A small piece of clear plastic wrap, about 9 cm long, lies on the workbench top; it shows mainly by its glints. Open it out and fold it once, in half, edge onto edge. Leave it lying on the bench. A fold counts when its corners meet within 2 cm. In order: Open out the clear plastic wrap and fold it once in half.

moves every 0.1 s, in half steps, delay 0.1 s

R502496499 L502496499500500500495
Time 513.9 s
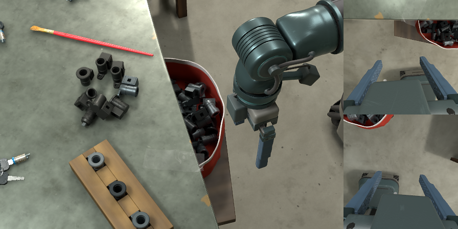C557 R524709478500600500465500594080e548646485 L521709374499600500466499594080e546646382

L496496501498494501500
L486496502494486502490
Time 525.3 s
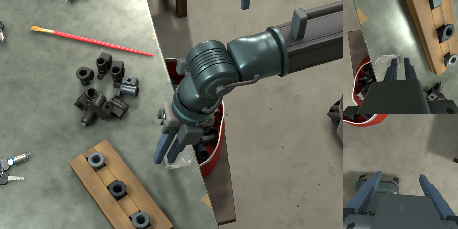C557 R524725477500600500465500594080e548663485 L483721374463593492410463479014e531663386

L509476504495500520500
L521478506497500518526
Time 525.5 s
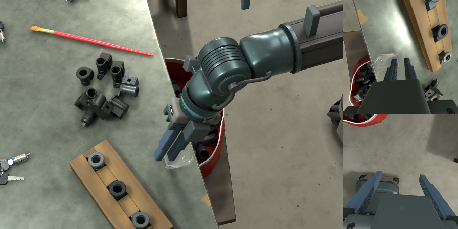C557 R524725477500600500465500594080e548663485 L483719374456589490413455480014e536663387

L538480508498500513500
L553482512497500511540
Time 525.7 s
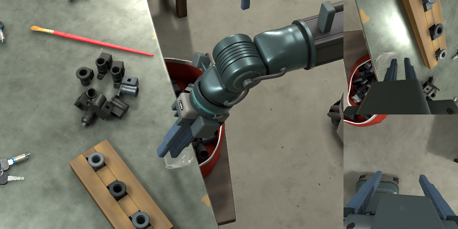C557 R524725477500600500465500594080e548663485 L485717375450586489416449481014e541663389

L564484513496500509540
L567486514498500509540
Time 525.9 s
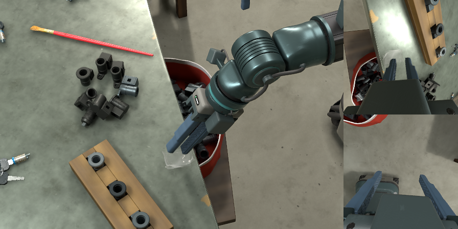C557 R524725477500600500465500594080e548663485 L491715376447584488418446481026e549663391

L560488512500500506540
L549492511
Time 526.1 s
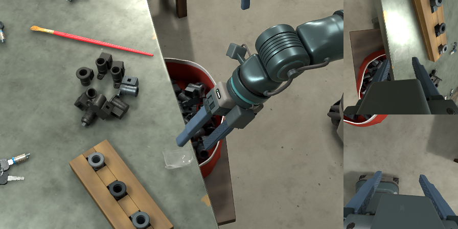C557 R524725478500600500465500594080e548663485 L498714377444582488420443482054e558663393

L536494508501500502500
L523494506
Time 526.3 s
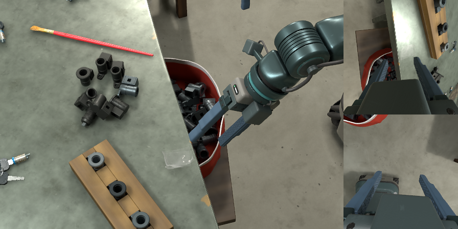C557 R524725478500600500465500594080e548663485 L504714379443581487421441482054e564663394

L511496503
L504496501
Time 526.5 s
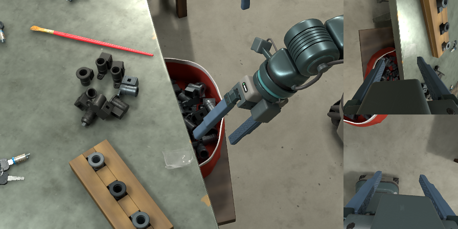C557 R524725477500600500465500594080e548663485 L506713379442581488421441482076e567663395

hold
hold
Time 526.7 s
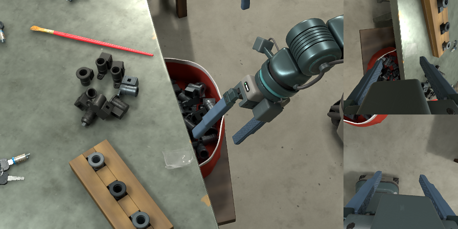C557 R524725477500600500465500594080e548663485 L507713379442581488421441482080e568663395

hold
hold
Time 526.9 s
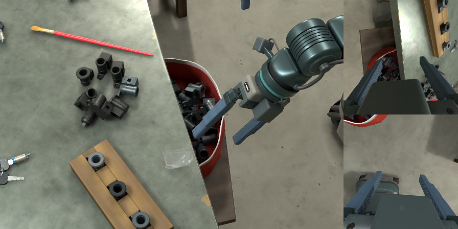C557 R524725477500600500465500594080e548663485 L507713379442581488421441482080e568663395

hold
hold
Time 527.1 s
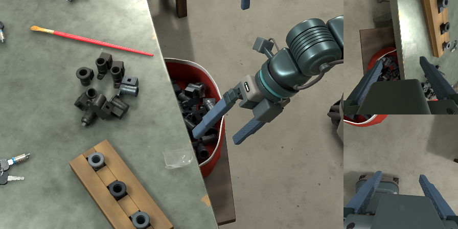C557 R524725477500600500465500594080e548663485 L507713379442581488421441482080e568663395

hold
hold
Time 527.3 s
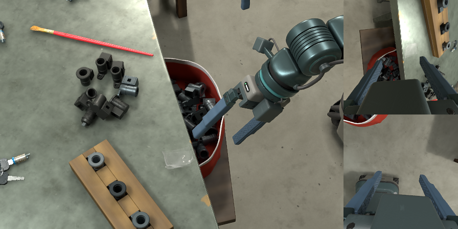C557 R524725477500600500465500594080e548663485 L507713379442581488421441482080e568663395

done
